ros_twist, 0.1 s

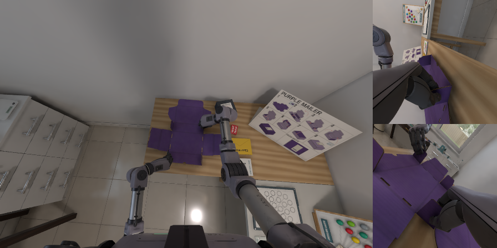R 510 -123 35, 5 7 -100, -2 100 7, 0, tips 15 41 123, 21 53 126, 5 53 124, -11 51 122, -29 50 110. L 303 119 48, 67 -15 -72, 18 98 -4, 0, tips 15 -39 124, 21 -51 125, 5 -52 124, -11 -51 122, -29 -50 110. Base. Head 0 69. Camera 216 0 856, 36 0 -93, 0 -100 0

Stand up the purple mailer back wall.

right_twist: {linear: {x: 0.000, y: 0.000, z: 0.000}, angular: {x: 0.00, y: 0.00, z: 0.00}}
right_gripper: {position: 0.000}
right_thumb: {thumb_x: 0.000, thumb_y: 0.000, thumb_z: 0.000}
right_index: {index_x: 0.000, index_y: 0.000, index_z: 0.000}
right_middle: {middle_x: 0.000, middle_y: 0.000, middle_z: 0.000}
right_ring: {ring_x: 0.000, ring_y: 0.000, ring_z: 0.000}
right_little: {little_x: 0.000, little_y: 0.000, little_z: 0.000}
left_twist: {linear: {x: 0.026, y: 0.003, z: 0.021}, angular: {x: 0.05, y: 0.57, z: 0.03}}
left_gripper: {position: 0.000}
left_thumb: {thumb_x: 0.005, thumb_y: -0.017, thumb_z: -0.016}
left_index: {index_x: 0.000, index_y: 0.020, index_z: -0.009}
left_middle: {middle_x: 0.000, middle_y: 0.010, middle_z: -0.004}
left_ring: {ring_x: 0.000, ring_y: 0.000, ring_z: 0.000}
left_little: {little_x: 0.000, little_y: 0.000, little_z: 0.000}
cmd_vel: {linear: {x: 0.000, y: 0.000}, angular: {z: 0.00}}
head: {pan: 0.00, tilt: 0.00}
